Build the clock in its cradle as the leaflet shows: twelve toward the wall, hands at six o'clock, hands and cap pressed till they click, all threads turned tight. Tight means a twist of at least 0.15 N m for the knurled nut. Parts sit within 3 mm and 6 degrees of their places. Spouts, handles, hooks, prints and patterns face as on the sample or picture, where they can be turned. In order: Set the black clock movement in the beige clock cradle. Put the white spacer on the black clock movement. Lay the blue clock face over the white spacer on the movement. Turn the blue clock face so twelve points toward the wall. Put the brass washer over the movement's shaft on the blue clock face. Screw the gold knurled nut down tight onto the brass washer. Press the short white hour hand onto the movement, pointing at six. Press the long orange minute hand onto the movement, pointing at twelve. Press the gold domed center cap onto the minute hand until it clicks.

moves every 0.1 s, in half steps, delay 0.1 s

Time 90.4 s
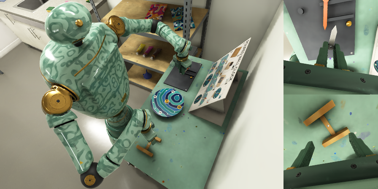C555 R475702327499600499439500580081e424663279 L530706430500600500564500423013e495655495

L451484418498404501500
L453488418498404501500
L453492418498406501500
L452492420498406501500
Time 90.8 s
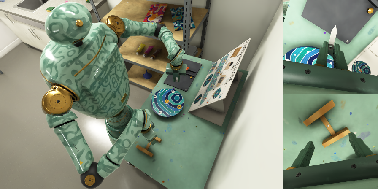C555 R475702327499600499439500580081e424663279 L519703412501600500599499485013e502657484

L452492420499404503500e531500429
L451492418499406503500e529500423
L455492421498410501500e524494423
L458492429498416501500e520490429
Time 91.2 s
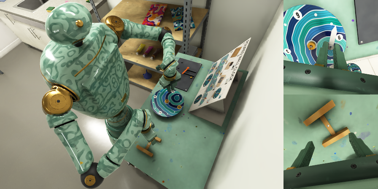C555 R475702327499600499439500580081e424663279 L508702394500600500584500554013e509656468

L468494448498436501500e513492447
L480496467498460501500
L489498485498482501500
L497500497500494500500
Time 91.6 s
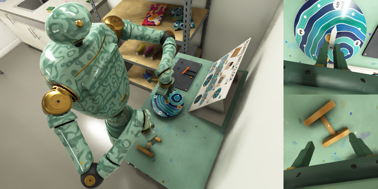C555 R475702327499600500439500579081e424663279 L502701383500600500555500583013e512654455

hold
hold
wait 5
L499502503
L499506503500502500500
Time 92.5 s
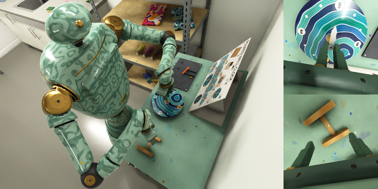C555 R475702327499600500439500580081e424663279 L502701383500600500554500584013e513654455

L499512503
L498516501500502500500
L498518501
L500520500500502500500
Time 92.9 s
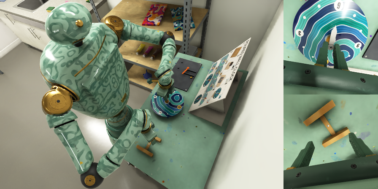C555 R475702327499600500439500580081e424663279 L502704384500600500555500583013e512656455

L500520500
L498518501
L498512501
L500508500
